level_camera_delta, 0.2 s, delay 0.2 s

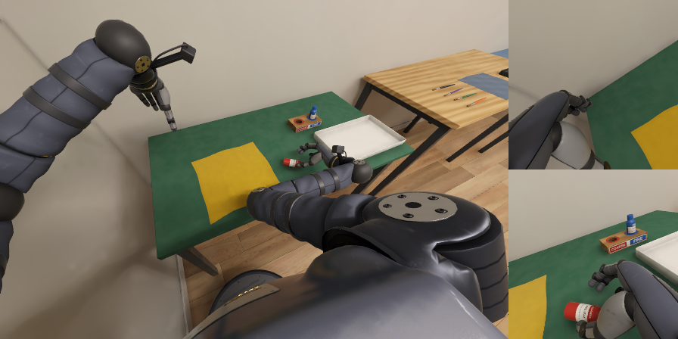R 187 513 462, -75 62 23, 23 -9 97, 54, tips 15 12 124, 24 81 125, 6 81 125, -10 40 66, -21 39 60. L -248 293 428, 0 100 0, 47 0 -88, 96, tips 15 12 123, 21 -106 124, 4 -106 125, -13 -107 122, -28 -104 102. Base. Head -28 52. Camera 571, 0 79 62, 100 0 0

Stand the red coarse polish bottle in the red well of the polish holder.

R496533501500500499499t500500500i500500500m500500500r500500500l500500500 L500500500
